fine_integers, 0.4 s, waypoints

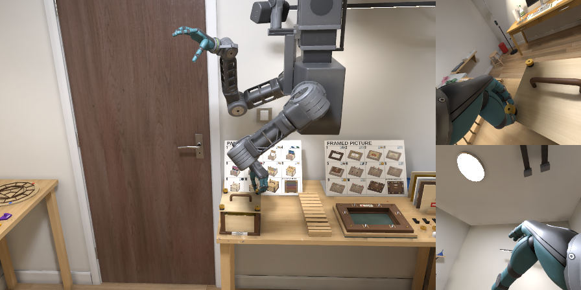R 502 91 834, 53 77 -34, 48 6 88, 96, tips 15 -12 123, 21 106 124, 4 106 125, -13 107 122. L 225 -58 146, 1 -1 -100, 74 -67 1, 16, tips 14 -31 124, 24 -63 125, 6 -61 125, -10 -43 56. Base. Camera 210 1599 992, 11 -93 -35, -99 -11 -3
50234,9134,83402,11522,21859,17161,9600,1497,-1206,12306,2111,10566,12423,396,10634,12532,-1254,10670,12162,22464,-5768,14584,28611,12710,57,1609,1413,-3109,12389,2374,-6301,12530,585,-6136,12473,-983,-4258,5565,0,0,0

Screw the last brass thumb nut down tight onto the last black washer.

50260,9145,83435,11517,21854,17166,9600,1492,-1200,12307,2112,10562,12425,393,10631,12533,-1256,10666,12164,22577,-5696,14854,26454,16772,79,2276,1379,-2733,12413,2374,-6767,12532,576,-6594,12530,-979,-4215,5592,-10,2,-1
